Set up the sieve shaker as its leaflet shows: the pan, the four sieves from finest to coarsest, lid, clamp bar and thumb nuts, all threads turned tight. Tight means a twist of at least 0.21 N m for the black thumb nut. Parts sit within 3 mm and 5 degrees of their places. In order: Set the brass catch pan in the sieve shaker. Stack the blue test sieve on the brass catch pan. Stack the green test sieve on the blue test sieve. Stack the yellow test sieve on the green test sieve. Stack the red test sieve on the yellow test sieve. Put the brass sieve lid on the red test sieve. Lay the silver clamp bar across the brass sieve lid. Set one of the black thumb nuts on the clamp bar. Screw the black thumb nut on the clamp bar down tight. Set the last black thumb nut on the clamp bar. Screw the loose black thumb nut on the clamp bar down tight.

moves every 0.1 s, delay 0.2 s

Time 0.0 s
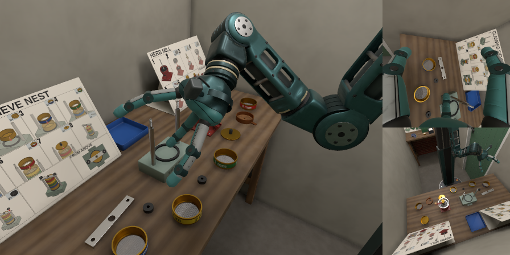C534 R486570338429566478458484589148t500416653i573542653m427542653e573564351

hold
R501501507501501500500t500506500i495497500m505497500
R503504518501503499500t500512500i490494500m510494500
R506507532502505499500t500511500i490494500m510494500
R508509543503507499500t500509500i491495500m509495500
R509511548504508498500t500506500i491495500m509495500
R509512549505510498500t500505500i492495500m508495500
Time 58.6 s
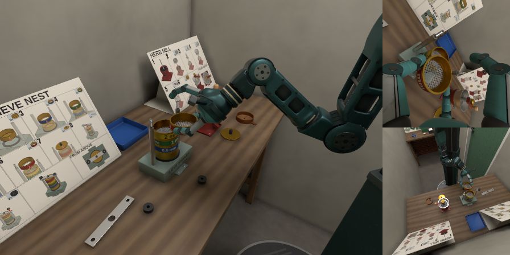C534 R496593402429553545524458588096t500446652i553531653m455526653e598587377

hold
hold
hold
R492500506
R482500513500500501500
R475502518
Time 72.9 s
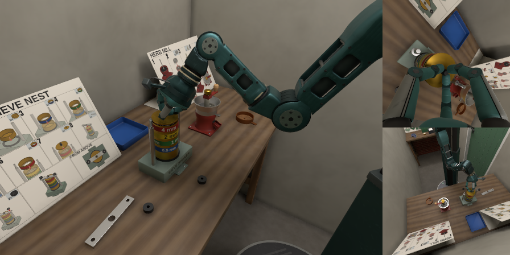C534 R482595411459581543534470589010t500486652i509505650m487508652e566578386

Ri498497498m506492496
Ri498497498m506492496
Ri498497498m506492496
Ri498497499m506492496
Ri498497499m506492496
Rt500506498i498498499m505494497
Rt500502499i499499499m502498499
R500499500t500499500i501500500m499500500
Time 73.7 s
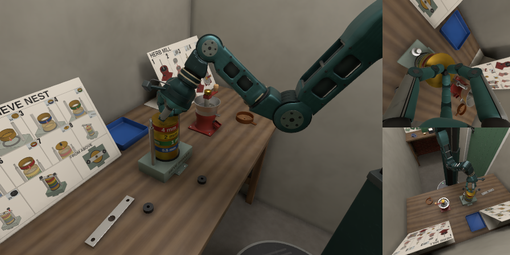C534 R482596411459581543534470589010t500486652i510506650m487508652e566578386

R500498500t500499500i501501500m499501500
R500498500t500498500i502501500m498501500
R500497500t500498500i503502500m498501500
R502495499t500497500i503502500m497502500
R508489495t500497500i504502501
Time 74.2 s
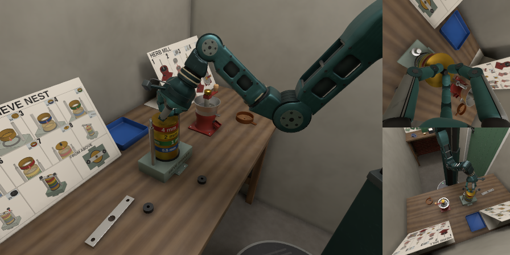C534 R482596411459581543534470589014t500484652i511506650m485509652e566578386

R516484489t500497500i504502502
R524482483i504502502
R530482480i503502501
R526485483t500499500
R518490489i502501500
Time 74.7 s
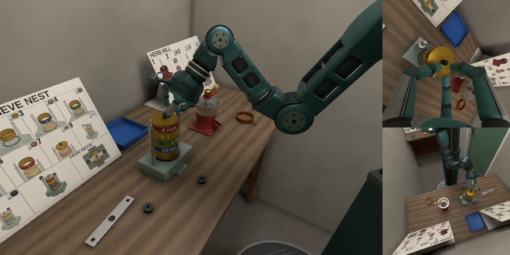C534 R489589407459580543534470589023t500480652i516509652m482510653e568579385

R509495495
hold
hold
Ri501500501m499501500
Rt500491504i508505504m492505503
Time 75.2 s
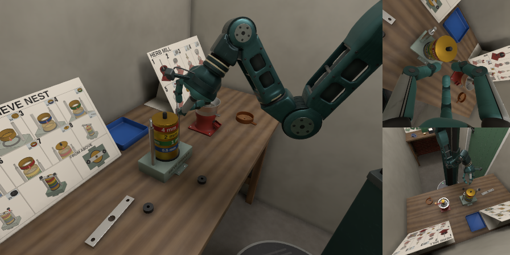C534 R497585402459580543534470589026t500479652i518511652m482510653e571581383

Rt500471506i525515506m474515505
Rt500449503i542525503m457525503
Rt500451497i545526497m455526497
Rt500466494i532519494m468519494
Rt500483495
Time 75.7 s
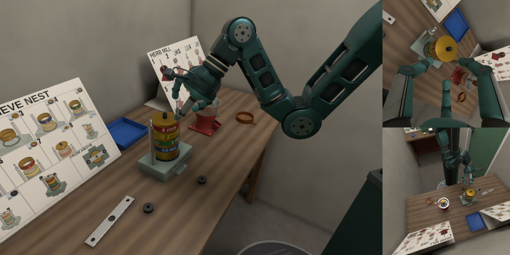C534 R497585402459580543534470589079t500451658i541523658m459524658e571581383

Rt500493498
hold
hold
hold
R493502491497503499500t500510500i496498500m505497500
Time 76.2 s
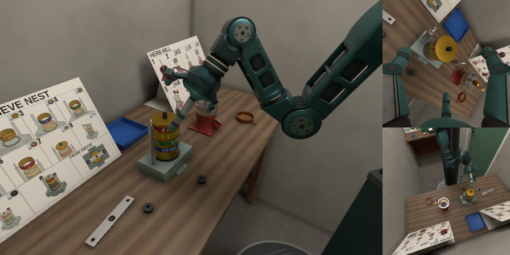C534 R497585402459580543534470589148t500415652i572542653m428542652e571581383

R485505483494506498500t500513500i491495500m510494500
R477507475492509497500t500512500i490494500m511494500
R472509469490511496500t500508500i491495500m510494500
R471509466488513496500t500505500i491495500m510494500
R471509466488513496500t500504500i491495500m511494500
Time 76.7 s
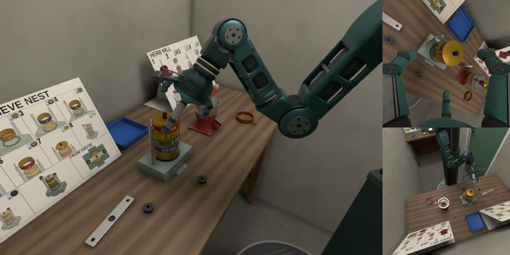C534 R492587395465585540541475588130t500428653i564537653m437537653e567579381

R471509466488513496500t500505500i491495500m510494500
R471509467488513496500t500507500i491495500m510494500
R471509467488513496500t500508500i490494500m511494500
R471510467488512496500t500508500i490494500m510494500
R471510467488512496500t500508500i490494500m510494495
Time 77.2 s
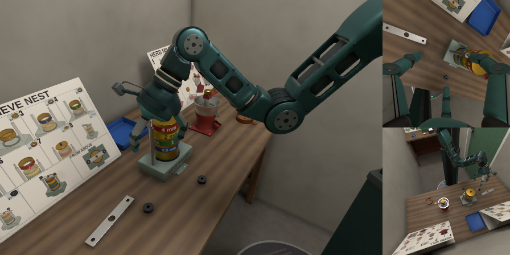C534 R477592376483595528560488579103t500436653i551530653m451528652e553571375

R471510467488513496500t500508500i490494495m510494490
R471509468488513497500t500508500i490494490m506497493
R473508470489512497500t500510499i492495489m504498493
R480507477491509498500t500512493i496498493m503498494
R486505485494506499500t500512489i497498495
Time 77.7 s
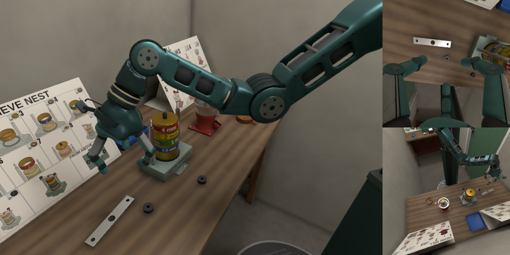C534 R462598357497600509577497564070t500449653i535520648m467519645e540560369

R493502493t500508491
Rt500504494
Rt500502497
Rt500501502i497498498m504498499
Rt500499502i501500500m500500501
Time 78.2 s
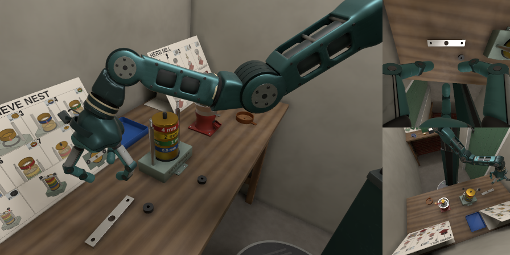C534 R456600349500600500583499556053t500464642i529517639m470517639e535554367

Rt500501499i501500500m501500500
R500502500t500501497m498501501
R500506500t500501497e500506501
R501512500e500514501
R501518500e500520501
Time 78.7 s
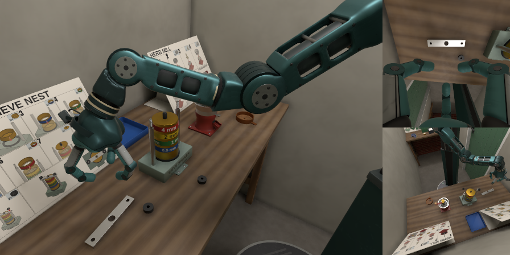C534 R456600349500600500583500556051t500466641i529517639m471517639e535554367

R500524500e500521501
R500527500e501521501
R500522500e500520501
R500519500e500520501
R500519500e500520501
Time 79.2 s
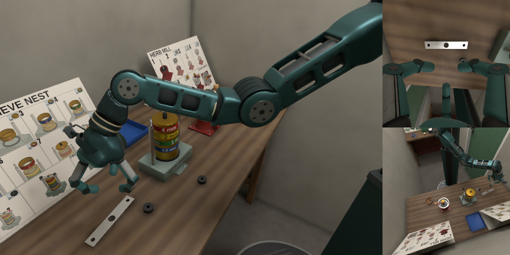C534 R456611349500600500583500556052t500466639i529517639m470517639e536564367

R500520500e500520501
R500520500e500520501
R500519500e500520500
R500520500e500520501
R500519500e500520501
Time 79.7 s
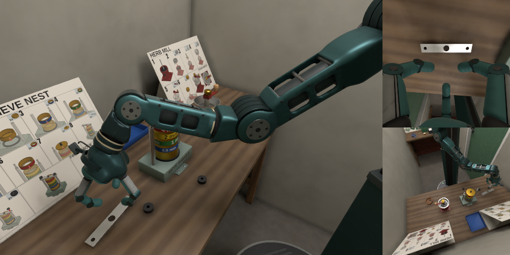C534 R456622349500600500583500556052t500466639i529517639m470517639e536574367

R500519500e500520501
R500519500e500520500
R500520500e500520500
R500516500e500520500
R500510500e499516500
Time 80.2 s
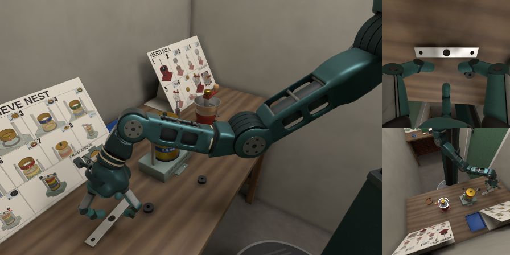C534 R456633349500600500583500556052t500466639i529517639m470517639e536585367

hold
hold
hold
hold
hold
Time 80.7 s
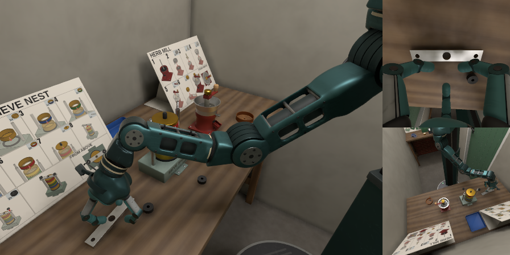C534 R456637349500600500583500556052t500466639i529517639m470517639e535591367

hold
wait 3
R495505504
R488510507499500500500
R483514509
R483516509
